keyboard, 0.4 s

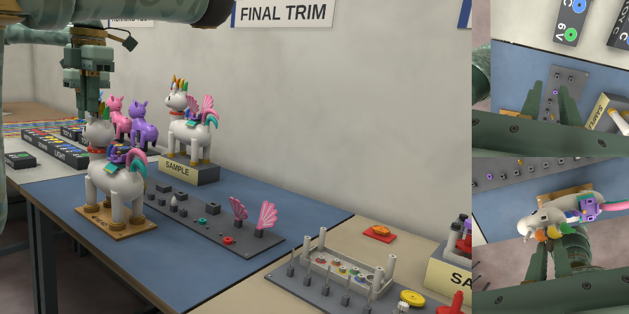R -295 112 752, 0 100 0, 75 0 -67, 12. L -400 173 1003, 0 100 0, 68 0 74, 25. Base. Camera 355, 2 25 97, 100 -8 0

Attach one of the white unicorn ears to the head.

R> f8 x11
